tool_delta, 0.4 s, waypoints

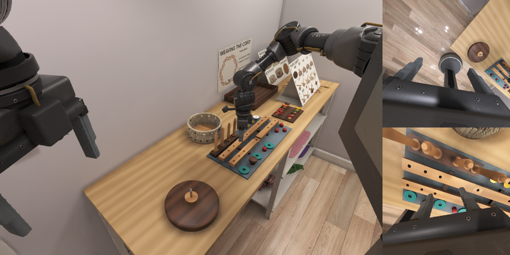R 214 647 831, 1 100 -1, 17 0 98, 63. L -178 200 178, 0 100 0, 28 0 96, 110. Camera 1552, -3 58 82, 100 5 0

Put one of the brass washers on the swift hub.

R485661517500500495500 L500500500
